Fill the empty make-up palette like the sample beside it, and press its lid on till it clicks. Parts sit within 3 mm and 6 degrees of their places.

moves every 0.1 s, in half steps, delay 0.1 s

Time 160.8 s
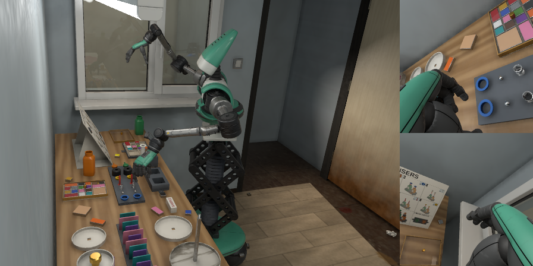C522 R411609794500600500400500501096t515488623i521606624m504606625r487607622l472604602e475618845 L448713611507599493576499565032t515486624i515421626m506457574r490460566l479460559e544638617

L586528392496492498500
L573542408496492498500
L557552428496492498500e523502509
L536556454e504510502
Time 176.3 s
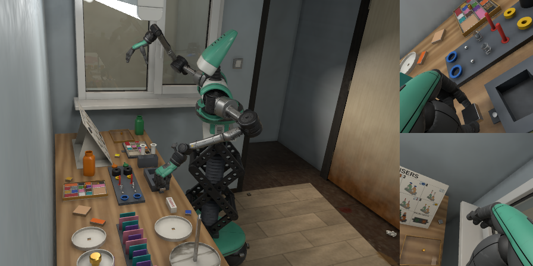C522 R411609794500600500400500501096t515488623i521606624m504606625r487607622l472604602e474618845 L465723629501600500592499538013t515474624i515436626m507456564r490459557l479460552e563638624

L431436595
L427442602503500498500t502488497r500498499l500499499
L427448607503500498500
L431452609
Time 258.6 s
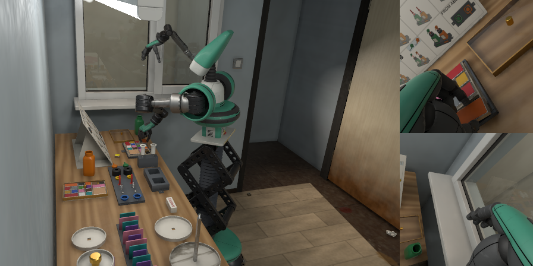C522 R429609820500600500407500536096t515488623i521606624m504606625r488607621l472604602e507617846 L427731775500600500596500528012t515472624i516434625m506456568r490460560l479460555e434649706

L500494500m500500497r500499497l500500498
L499490498
L497482495499496513500m500500497l500499498
L496480491498490523500e505488518
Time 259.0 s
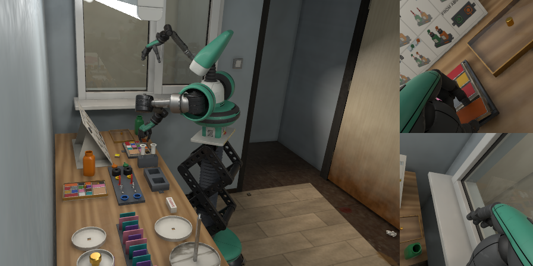C522 R429609820500600500407500536096t515488623i521606624m504606625r488607621l472604602e507617846 L427730775500600500596501528012t515472624i516434625m506456565r490459557l479460552e434649706

L497482488497488531500m500499498r499499499l500499499
L495488489496488529500
L497494492498492518500
Lr500498499l500499500
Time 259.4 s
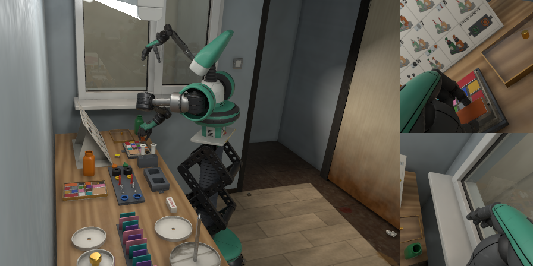C522 R429609820500600500407500536096t515488623i521606624m504606625r488607621l472604602e507617846 L425727773481598497592519535012t515472624i516434625m506455563r490458556l478459551e436648710

hold
L500500500498500501500
hold
hold
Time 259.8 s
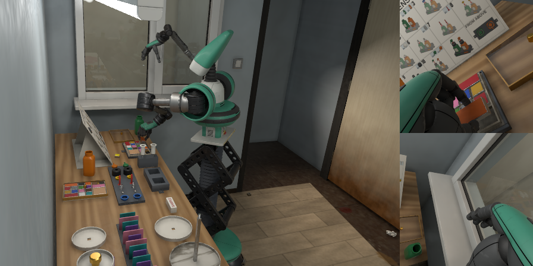C522 R429609820500600500407500536096t515488623i521606624m504606625r488607621l472604602e507617846 L425727773479598497591521536012t515472624i516434625m506455562r490457556l478458551e436648711

L503498491
L507496481
L510494472t502490498
L512492468
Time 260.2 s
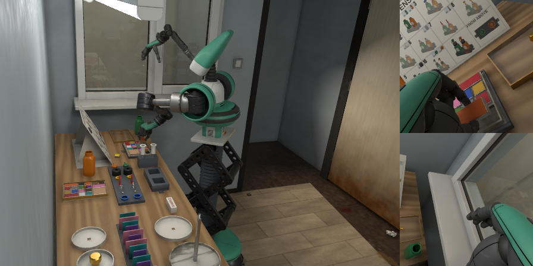C522 R429609820500600500407500536096t515488623i521606624m504606625r488607621l472604602e507617846 L426726770479598496591521536012t515472624i516434625m506455562r490457556l478458551e435648709

L510494472
L507496481
L503498491
hold
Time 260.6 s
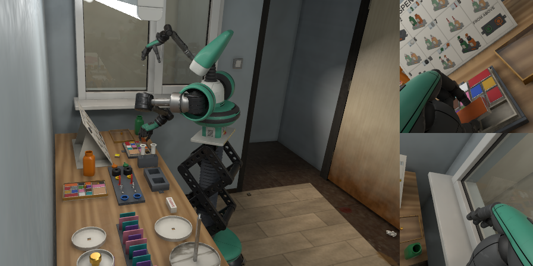C522 R429609820500600500407500536096t515488623i521606624m504606625r488607621l472604602e507617846 L428725766479598497591521536012t516472624i516434625m506455562r490457556l478458551e434647705

hold
hold
L491504530498502497500
L485510556498504494500e516504538
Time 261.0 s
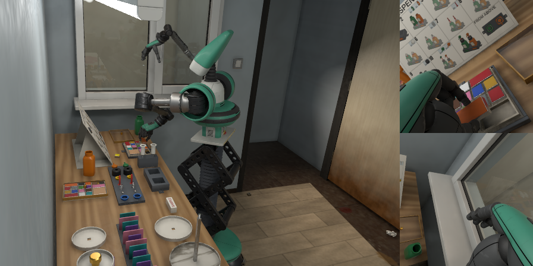C522 R429609820500600500407500536096t515488623i521606624m504606625r488607621l472604602e507617846 L427726767479598496591521535012t516472624i516434625m506455562r490457556l478458551e434647706

L487508549498504494500
hold
L499500503
hold
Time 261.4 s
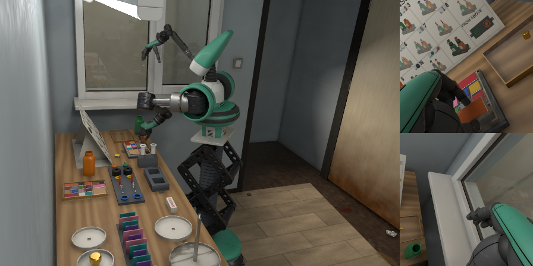C522 R429610820500600500407500536096t515488623i521606624m504606625r488607621l472604602e507617846 L426727773482598495592518534012t516472624i516434625m506455562r490457556l478458551e436648711

hold
L499508498
L497518499
L499520498
